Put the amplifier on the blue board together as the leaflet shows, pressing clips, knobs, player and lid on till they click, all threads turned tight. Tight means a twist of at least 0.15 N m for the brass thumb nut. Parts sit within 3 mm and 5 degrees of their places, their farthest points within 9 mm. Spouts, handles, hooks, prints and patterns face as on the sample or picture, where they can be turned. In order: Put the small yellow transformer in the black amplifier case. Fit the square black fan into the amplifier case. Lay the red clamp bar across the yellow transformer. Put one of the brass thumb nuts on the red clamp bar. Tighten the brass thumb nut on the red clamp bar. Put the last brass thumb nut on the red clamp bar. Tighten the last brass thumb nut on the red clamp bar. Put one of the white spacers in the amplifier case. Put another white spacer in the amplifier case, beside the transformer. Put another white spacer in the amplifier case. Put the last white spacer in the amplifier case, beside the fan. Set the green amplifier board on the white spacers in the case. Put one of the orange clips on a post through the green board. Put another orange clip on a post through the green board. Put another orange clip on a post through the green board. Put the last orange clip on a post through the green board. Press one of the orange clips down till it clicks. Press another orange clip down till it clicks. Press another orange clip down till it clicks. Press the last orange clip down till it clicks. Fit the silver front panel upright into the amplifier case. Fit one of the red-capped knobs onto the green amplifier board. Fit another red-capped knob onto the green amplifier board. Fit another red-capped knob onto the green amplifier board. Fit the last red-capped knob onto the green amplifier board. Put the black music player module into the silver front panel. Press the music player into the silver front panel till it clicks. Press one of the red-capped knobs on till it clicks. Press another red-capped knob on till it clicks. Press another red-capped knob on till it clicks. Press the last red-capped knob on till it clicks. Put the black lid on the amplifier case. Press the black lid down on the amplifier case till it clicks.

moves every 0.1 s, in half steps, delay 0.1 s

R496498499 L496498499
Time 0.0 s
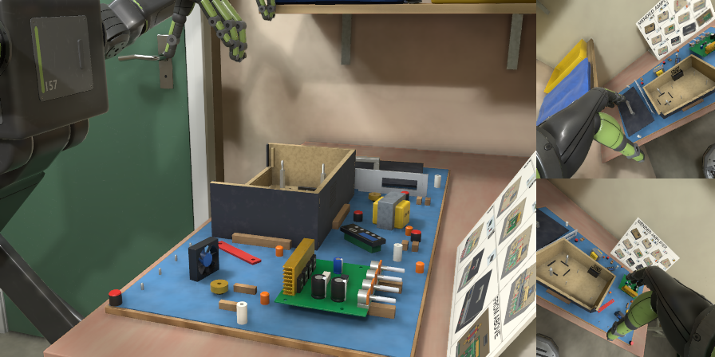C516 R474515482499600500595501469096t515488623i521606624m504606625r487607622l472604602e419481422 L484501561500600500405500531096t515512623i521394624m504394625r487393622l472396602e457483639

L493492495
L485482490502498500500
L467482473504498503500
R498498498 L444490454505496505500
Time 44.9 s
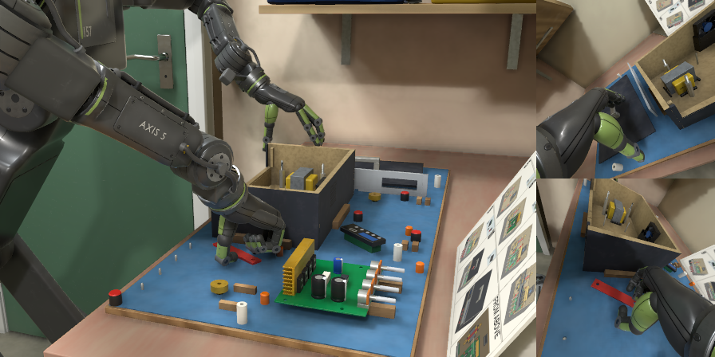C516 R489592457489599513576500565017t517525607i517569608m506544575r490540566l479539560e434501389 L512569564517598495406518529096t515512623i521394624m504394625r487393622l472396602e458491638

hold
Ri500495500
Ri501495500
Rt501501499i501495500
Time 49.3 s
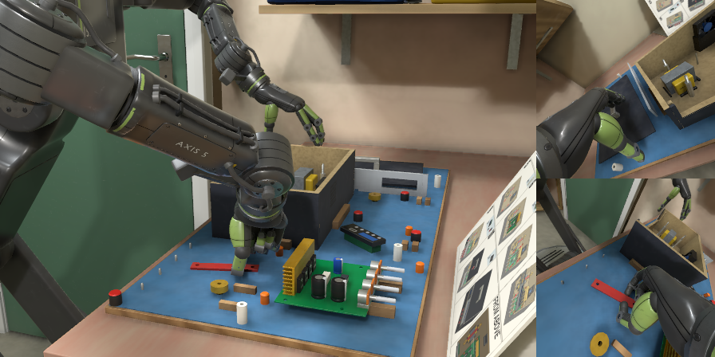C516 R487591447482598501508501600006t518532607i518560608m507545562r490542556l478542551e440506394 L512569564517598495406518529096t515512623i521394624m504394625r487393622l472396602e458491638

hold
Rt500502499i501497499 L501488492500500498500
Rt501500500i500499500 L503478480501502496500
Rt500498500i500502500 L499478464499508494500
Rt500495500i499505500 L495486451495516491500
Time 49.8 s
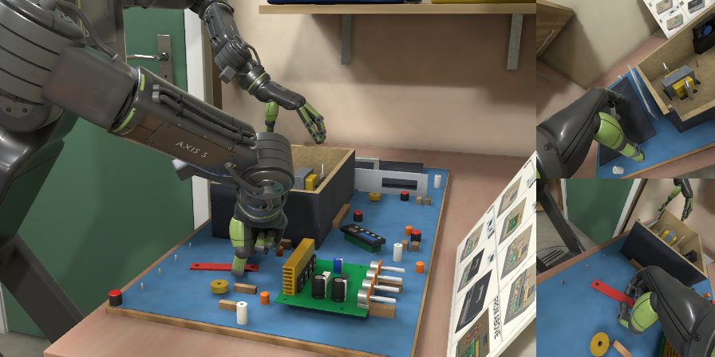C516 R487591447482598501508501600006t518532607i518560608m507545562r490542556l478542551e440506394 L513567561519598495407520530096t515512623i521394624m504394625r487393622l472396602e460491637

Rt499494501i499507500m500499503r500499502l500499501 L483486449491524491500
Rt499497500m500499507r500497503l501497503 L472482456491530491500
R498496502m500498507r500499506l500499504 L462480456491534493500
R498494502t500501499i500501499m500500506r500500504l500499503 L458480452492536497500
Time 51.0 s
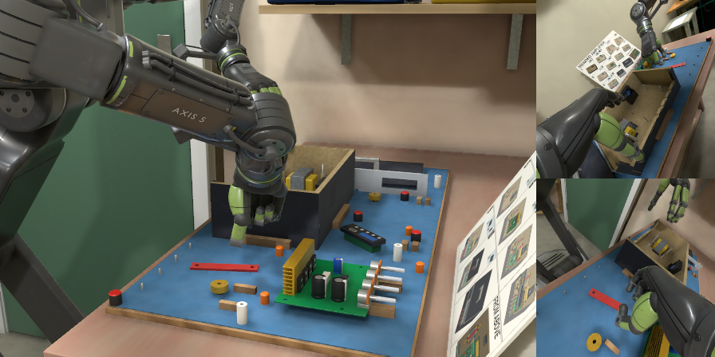C516 R487579448482598501508501600013t517527606i517567607m507543574r490540566l479540559e438500391 L490553524511598482450522584096t515512623i521394624m504394625r487393622l472396602e478476620

R498498502 L465462432520530505500e546398387
L468470429520530505500e534398374
L475490422518528505500e528420363
L482510415516526504500
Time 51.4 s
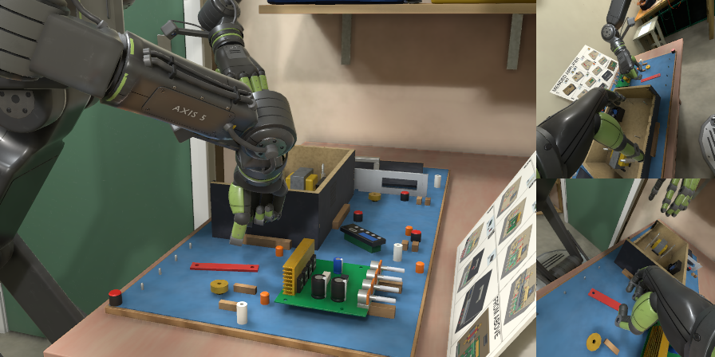C516 R487579448482598501508501600013t517527606i517567607m507543574r490540566l479539560e438499391 L483546509505600494471507595096t515512623i521394624m504394625r487393622l472396602e486456594

L493534420510522503500
L503550436506516503500
L508552461499508504500e526556459
L508540483497504504500e524568499
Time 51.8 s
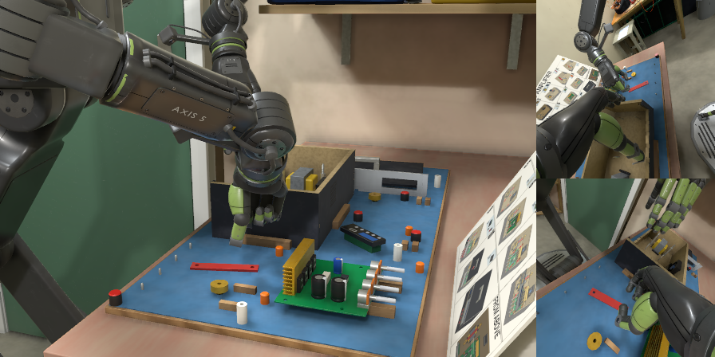C516 R487579447482598501508500600013t517527606i517567607m507543574r490540566l479539560e438499391 L482554493502600502485499599096t515512623i521394624m504394625r487393622l472396602e491459573

L505522497e515544510
Le504514501
hold
hold
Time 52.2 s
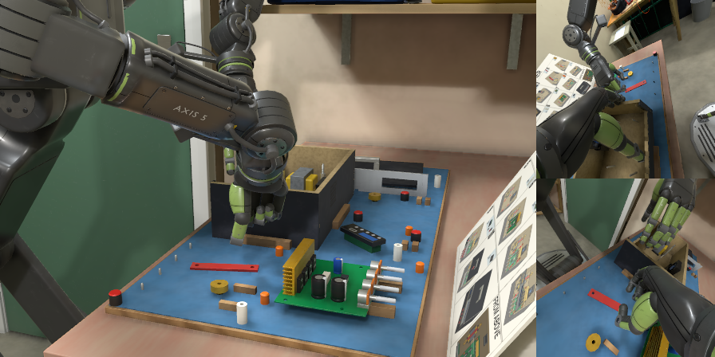C516 R487579448482598501508501600013t517527606i517567607m507543574r490540566l479539560e438499391 L484558492500600501486500599096t515512623i521394624m504394625r487393622l472396602e493464574

hold
L499498504
R499498504 L499498508
hold
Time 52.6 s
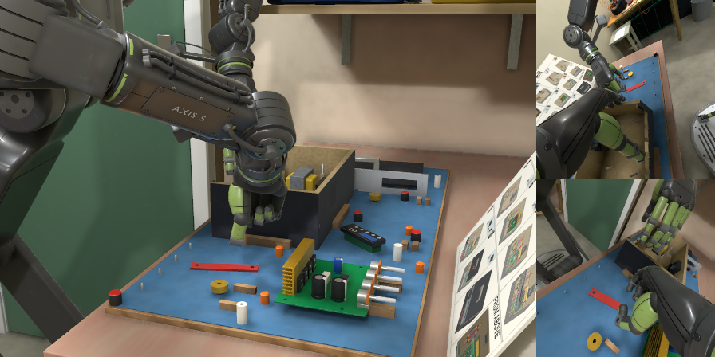C516 R487579447482598501508501600013t517527606i517567607m507543574r490540566l479539560e438500391 L484558491501600501486500599096t515512623i521394624m504394625r487393622l472396602e493464575

hold
hold
B500500499
B500499489
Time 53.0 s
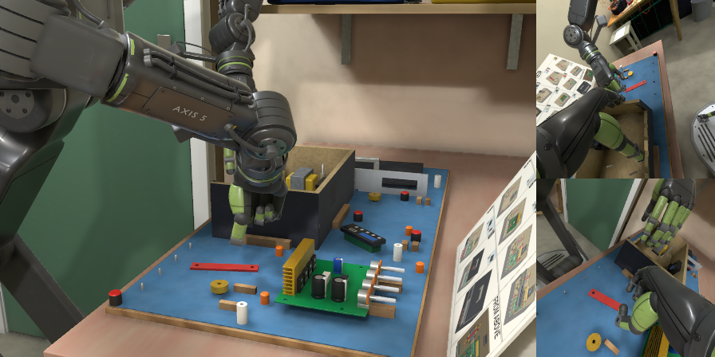C516 R487579448482598501508501600013t517527606i517567607m507543574r490540566l479539560e438500391 L483558492501600500486500599096t515512623i521394624m504394625r487393622l472396602e493464575

B501498472
R498498502 B501497455
B501497444
B501496442
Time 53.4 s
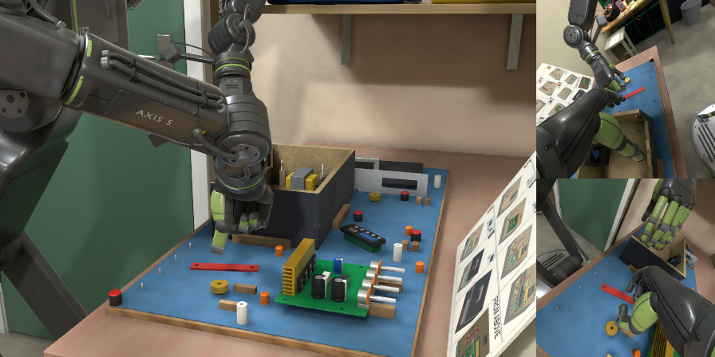C516 R478579437482598503520501598013t517527606i517567607m507543574r490540566l479539560e423500386 L480558481501600500498500600096t515512623i521394624m504394625r487393622l472396602e499464562

L498498502 B501497448
B500498461
B500499480
hold
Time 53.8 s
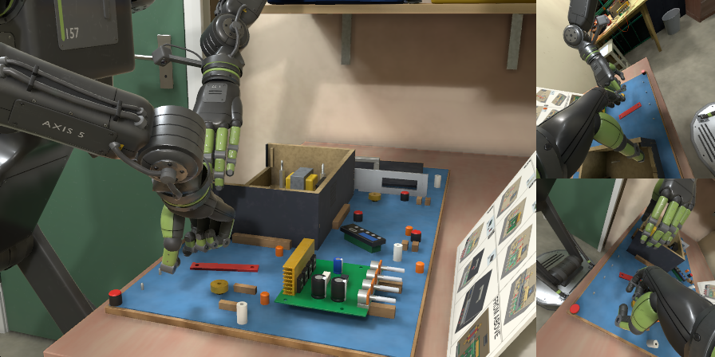C516 R468579427483598505531500595013t517527606i517567607m507543574r490540566l479539560e407500383 L475558470501600501510499600096t515512623i521394624m504394625r487393622l472396602e504464549

hold
hold
hold
hold
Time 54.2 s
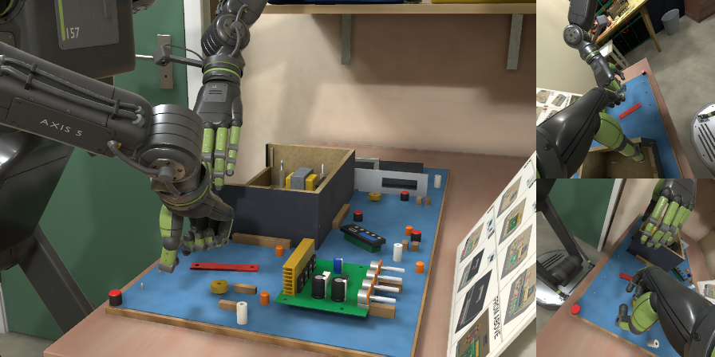C516 R469579427483598505531501595013t517527606i517567607m507543574r490540566l479539560e408500384 L476558471501600500509500600096t515512623i521394624m504394625r487393622l472396602e504464549

hold
Li499500500m500510500r500504501
L499498504i497500500m500534493r500524499l501512505
Li495500500m501554471r501557481l504543504
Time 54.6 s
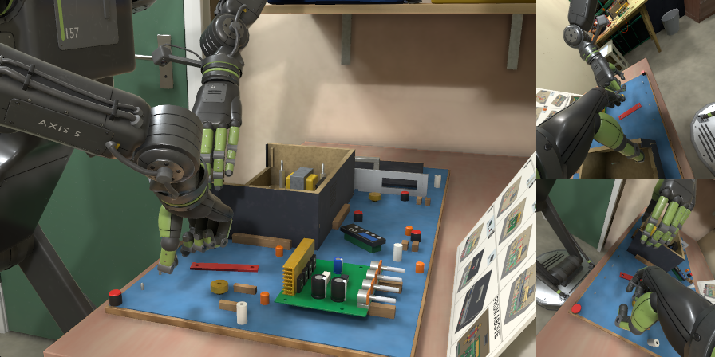C516 R468579427483598505531501595013t517527606i517567607m507543574r490540566l479539560e408500384 L476558471501600500509500600095t515512623i520394624m504410624r488403623l472399604e504464549

Li495500500m502547457r502558455l507562480
Lm502524463r503535451l505547455
Lm501507482r501509467l502519458
Lm500502493l500501480
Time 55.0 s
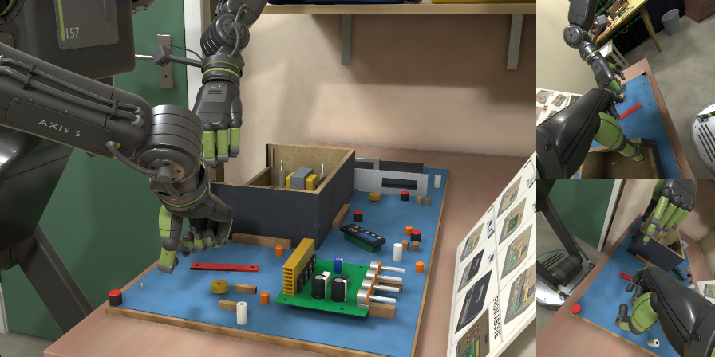C516 R469579427483598505531501595013t517527606i517567607m507543574r490540566l479539560e408500384 L476558471501600500509500600072t515512623i515395624m506456579r490460571l478462567e504464550

Lm500500495r500499496l500499494
Lr500500498l500499497
R499494504 Lt500495502i500510502r500500499l501499497
R500482502 L500490500t500488501i500518498l501500499
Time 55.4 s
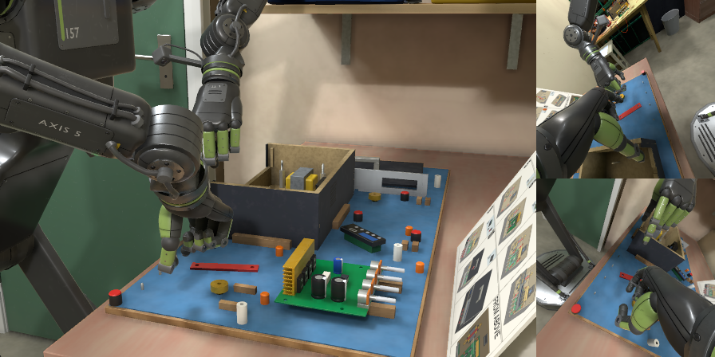C516 R469579427483598505531501595013t517527606i517567607m507543574r490540566l479539560e408500384 L476558471501600500509500600069t515511623i515398624m506456575r490460566l478461560e504464550

R502468500498504498500 L501484494500500498500t500488501i500515496e497492495
R509460495497510493500 L504498484499500496500t500489499i500513487e505518495
R516456488495518491500 L506522475499500494500t500490493i501512485e512550488
R522450485493524489500 L512544461499502490500t500488486i501510489e515582480
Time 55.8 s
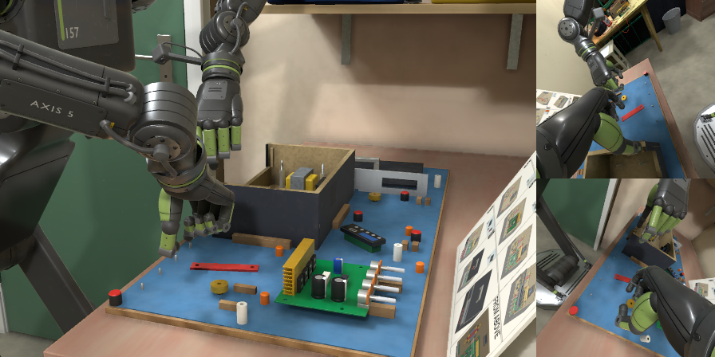C516 R471571426487599504538501593013t517527606i517567607m507543574r490540566l479539560e404496382 L477559467503600500509500600041t516494623i515421612m506456574r490460566l479461560e505468548

R527446484494526485500 L515558450498502488500t500490484i501509495e512606475
R525448483494526485500 L516566446496500487500t501489489i501506499e506618475
R518456486493522489500 L516566446498500488500t501489495i501505500e494608469
R513468492495516491500 L515562448498500486500t500498499i501503499r500500499l500500499e486578460
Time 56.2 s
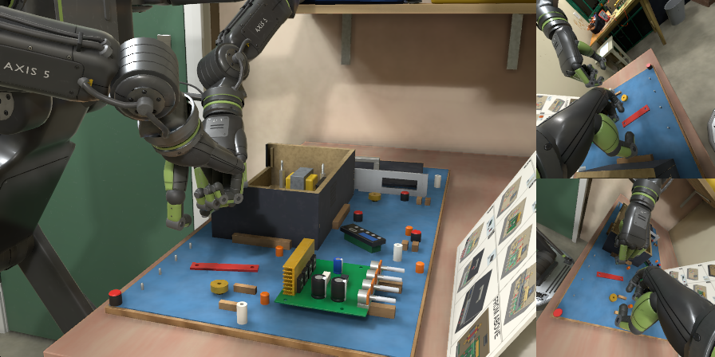C516 R477561422497600501554501584013t517527606i517567607m507543574r490540566l479539560e398492381 L481573455512599500510499599022t517480607i517430608m506456574r490460566l479461560e506490542

R508484497497510495500 L515560454498500488500t500493498i502511496m500500497r500499498l500500498
R504494499 L508552471497500492500t500499499i499500500m500501500r500499500l501500500
L504538488t501498500i499497502m500500501r500500501l500500501
R499496504500500498500 L500520498t501500501i499495502l500500501
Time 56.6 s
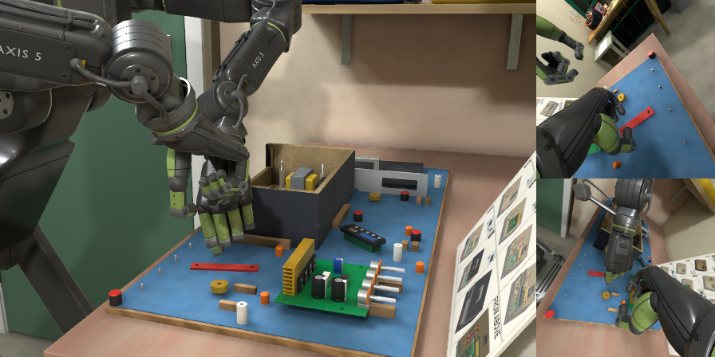C516 R478559420499600500558501581013t517527606i517567607m507543574r490540566l479539560e398491381 L483584448518598499510499599016t517476606i517433607m506457574r490460566l479461559e502501536

hold
R497498504500500500500
hold
hold
hold
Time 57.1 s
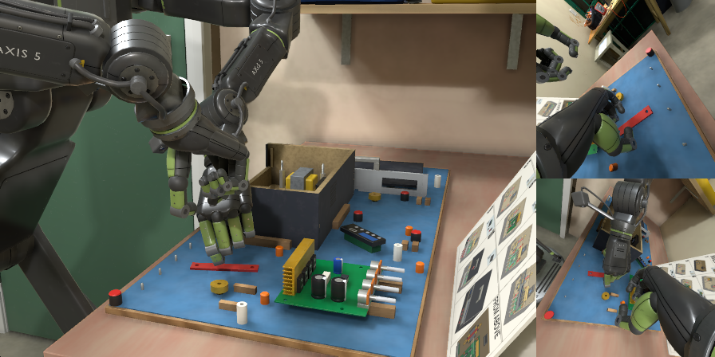C516 R478559421500600500558500581013t517527606i517567607m507543574r490540566l479539560e397491381 L484585448518598498510500599017t517476607i517431608m506456575r490460566l478461560e502502536

hold
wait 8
Le499514506
Le497544520
Le493568533
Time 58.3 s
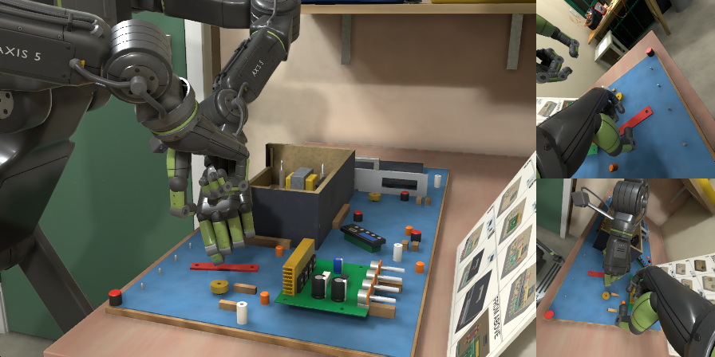C516 R478559421500600500558500581013t517527606i517567607m507543574r490540566l479539560e397491381 L483585448518598498510500599017t517476607i517431608m506456575r490460566l478461560e502506538

Le487574533
Le480578529
Le472580526
Le465578521
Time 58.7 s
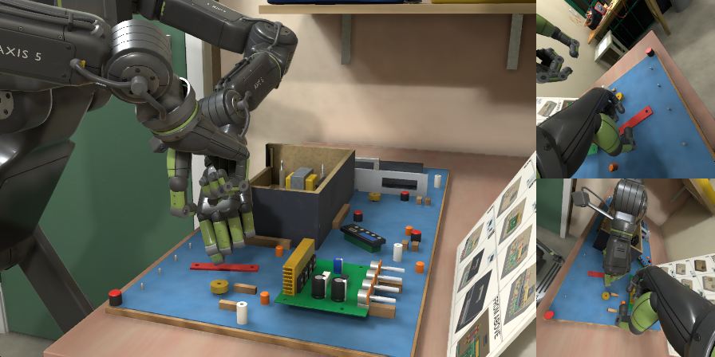C516 R478559421500600500558500581013t517527606i517567607m507543574r490540566l479539560e397491381 L483585448518598499510500599017t517476607i517431608m506456575r490460566l478461560e498522545

Le459574516
Le454574512
Le449572507
L498498500498500498500e441566502
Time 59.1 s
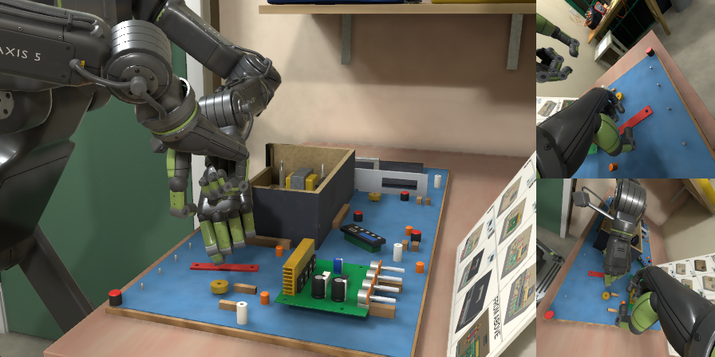C516 R478559421500600500558500581013t517527606i517567607m507543574r490540566l479539560e397491381 L483585448518598498510500599017t517476607i517431608m506456575r490460566l478461560e488538548

Le436562497
L500498502e432558492
Le429554486
Le430544482
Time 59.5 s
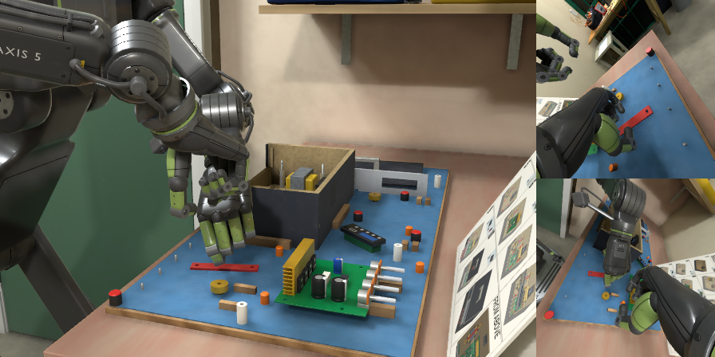C516 R478559421500600500558500581013t517527606i517567607m507543574r490540566l479539560e397491381 L484585448518598498511500599017t517476607i517431608m506456575r490460566l478461560e474551547

L499498504e454526485
hold
L500498502
hold
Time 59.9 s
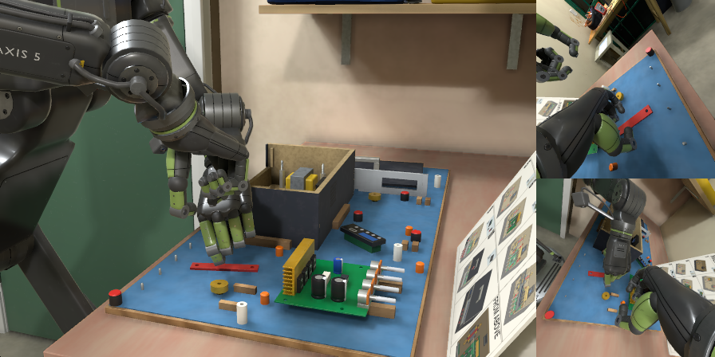C516 R478559421500600500558500581013t517527606i517567607m507543574r490540566l479539560e397491381 L484585448518598498511500599017t517476607i517431608m506456575r490460566l478461560e468554545

hold
L500510502
L502524502502500500500
L501528504
L500518502
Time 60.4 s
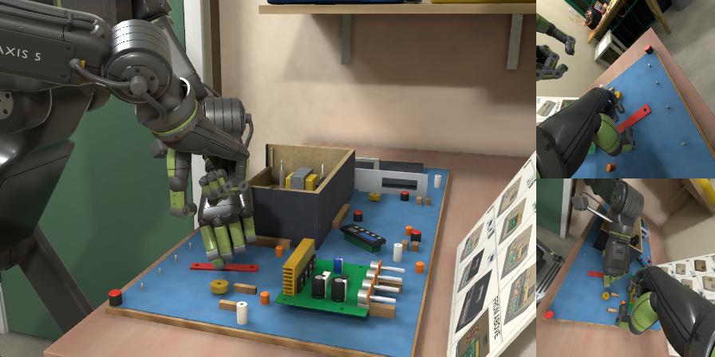C516 R478559421500600500558500581013t517527606i517567607m507543574r490540566l479539560e397491381 L484589448518598499510499599017t517476607i517431608m506456575r490460566l478461560e467555546

L500510502
hold
hold
Lt500495500i500504501
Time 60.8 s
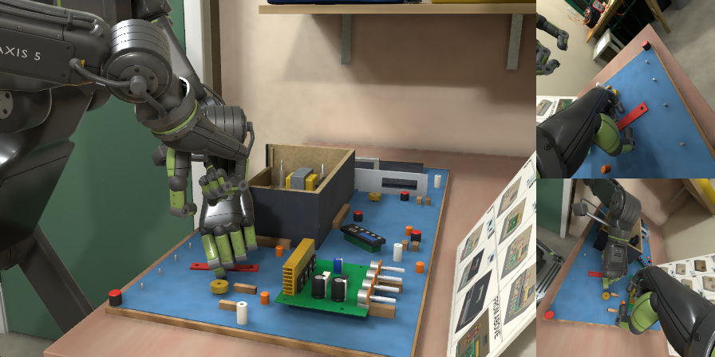C516 R478559421500600500558500581013t517527606i517567607m507543574r490540566l479539560e397491381 L484590448518598498511500599017t517476607i517432607m506456575r490460566l478461560e467555546

hold
hold
Lt500497500i500504501
L499504508i500504501
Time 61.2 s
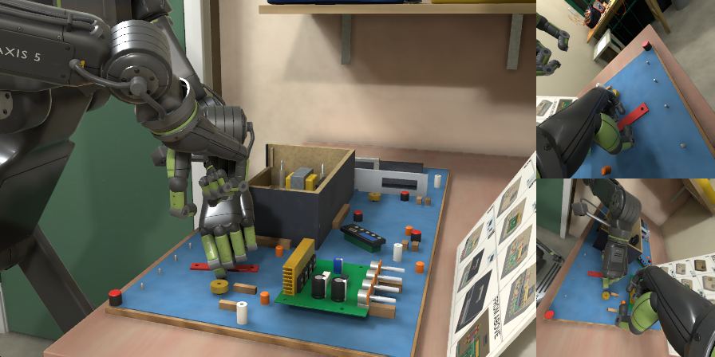C516 R478559421500600500558500581013t517527606i517567607m507543574r490540566l479539560e397491381 L484590447518598498511500599010t517471607i517434607m506456575r490460566l478461560e467555545

Lt500498500i500505501
Lt500498500i500505500
Lt500497500i500505500
Lt500500499i500505500
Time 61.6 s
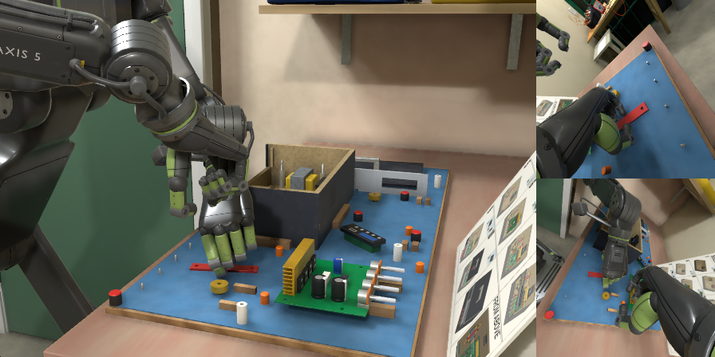C516 R478559421500600500558500581013t517527606i517567607m507543574r490540566l479539560e397491381 L484590447518598498511500599006t517468607i518438608m506456574r490460566l478461560e467555546

Lt500503500i500505500
Lt500502500i500501500
Lt501498499i501502499m500500499r500500499l500500499
Lt501494498i501504498m500500497r500500497l501500497
Lt501496499
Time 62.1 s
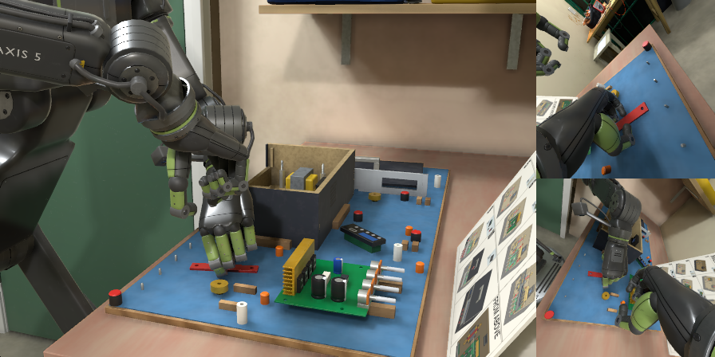C516 R478559421500600500558500581013t517527606i517567607m507543574r490540566l479539560e397491381 L484590448518598498510500599006t518468606i518439607m506456574r490460566l478461559e467555546

Lt500497499m500500497r500500497l501499497
Lt500496498m500500497r500500497
Lm500500497r500500497l500500498
Lm500500497r500500497l500500498
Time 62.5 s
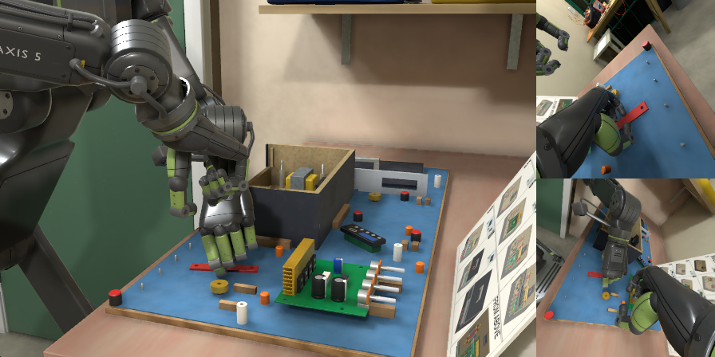C516 R478559421500600500558500581013t517527606i517567607m507543574r490540566l479539560e397491381 L484590448518598498510500599005t518468606i518439607m506456570r490460561l479460556e467555546

hold
L499502506m500500497r500499497l500499498
L499490506
L499474506500500500500m500500497l500499498
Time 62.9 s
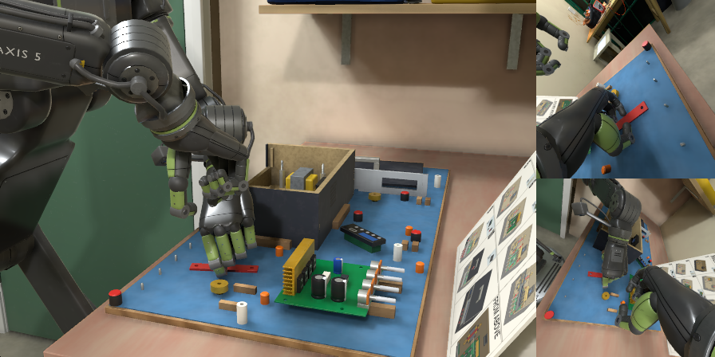C516 R478559421500600500558500581013t517527606i517567607m507543574r490540566l479539560e397491381 L484589448518598499510499599005t518468606i518439608m506456566r490459558l478459553e467555546

L503452507t500497499r500499499
L508436513498502500500t500499500i500503499m500499499r500498500
L519420525496504499500m500500502r500499501l501500501
L525412538494504499500m500500503r500500502l501501502
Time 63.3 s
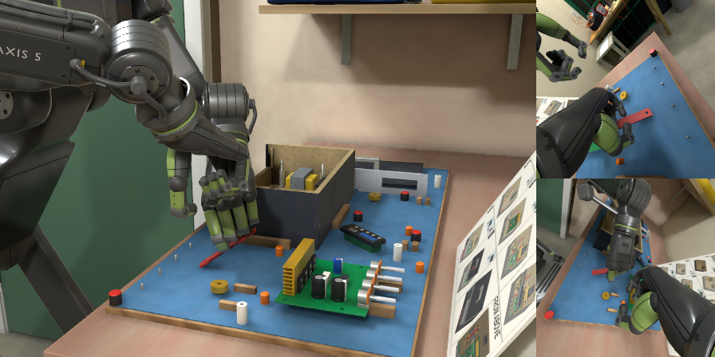C516 R478559421500600500558500581013t517527606i517567607m507543574r490540566l479539560e397491381 L486577451518598497512501599005t518468607i518440607m506456564r490458558l478459552e471553547

L532418557496506499500t500498499r500501502
L534434573498508500500t500498499i500502500e552470560
L536452586498506500500t499496500i500503501m500501508r500501507l500501506e550468578
L537466594500506500500i500504501l500501506
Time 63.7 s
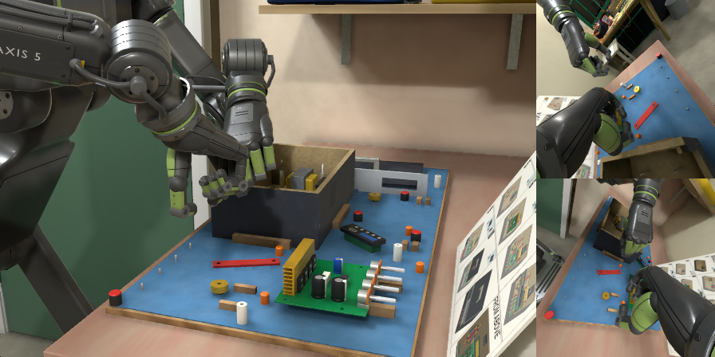C516 R478559421500600500558500581013t517527606i517567607m507543574r490540566l479539560e397491381 L493562465519598493516504599000t518465606i519443607m506457569r490459561l479460555e481547560

L537478598500508500500t500497501i501504501
L537484598500508500500t501497501i501505500
L531490583500506500500
L516494545t500496500
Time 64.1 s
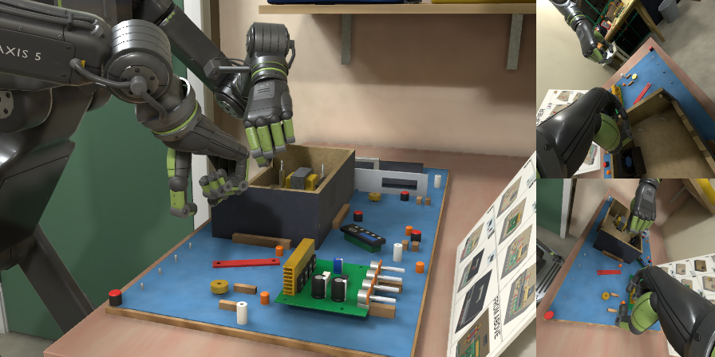C516 R478559421500600500558500581013t517527606i517567607m507543574r490540566l479539560e397491381 L501559485519598492522504598000t518461607i519448608m506457574r490459566l479461559e483543578

Lt500495499
Lt500498498i500503498m500499499
L498496500500500500500r500500499l500500499
L498486502t500503499i500498499m500500499
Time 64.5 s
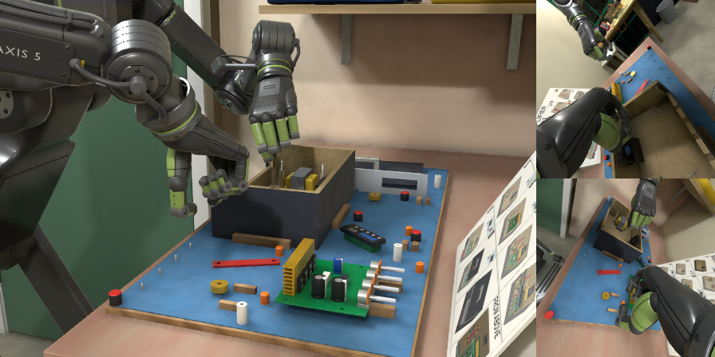C516 R478559421500600500558500581013t517527606i517567607m507543574r490540566l479539560e397491381 L501559486519598492522504597000t517460606i519449608m506456573r490459566l479461559e483543579

L496480497500498500500t500510500i499488500m500500501l501500500
L492494483502494498500t500513500i498483500r500500501l500500501
L489514466504490499500t500512502l500500501
L482526441504486499500t500506501
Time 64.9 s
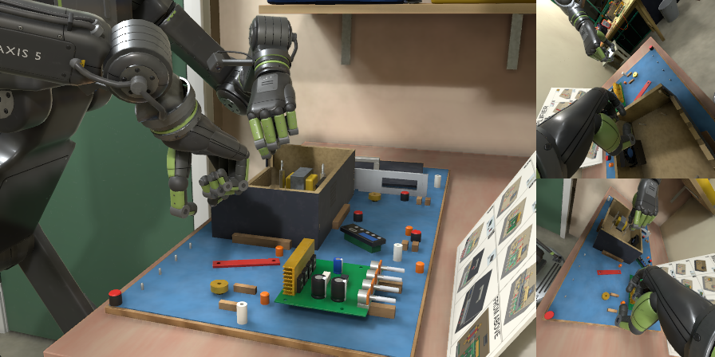C516 R478559421500600500558500581013t517527606i517567607m507543574r490540566l479539560e397491381 L500558482520598494518502598013t517473607i517433608m506456574r490459566l479461559e484543575

L475530420505482497500t500502500
L470526409507478495500
L470522409505478495500
L473530421503480494500
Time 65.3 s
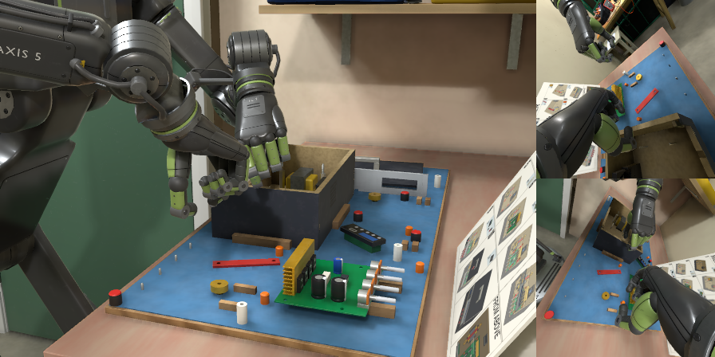C516 R478559421500600500558500581013t517527606i517567607m507543574r490540566l479539560e397491381 L495564464522597502503498600016t517475607i517431608m506456574r490459566l479461560e481546556

L478544438503484494500
L486566456503488496500
L492580473500490498500
L494572487
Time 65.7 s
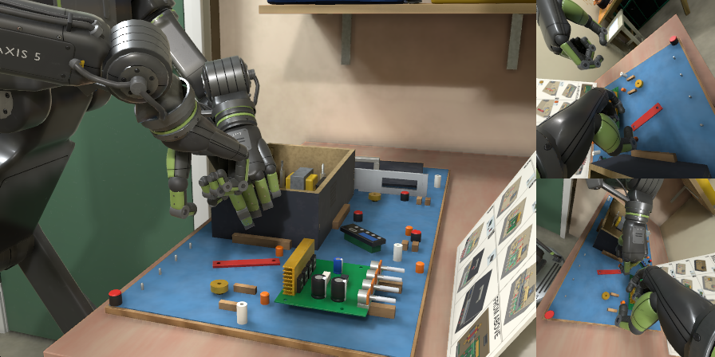C516 R478559421500600500558500581013t517527606i517567607m507543574r490540566l479539560e397491381 L492578453524597507493495600016t517475607i517431608m506456574r490459566l479461560e475550547

L496548497
L498522502
L499508504500500500500
hold
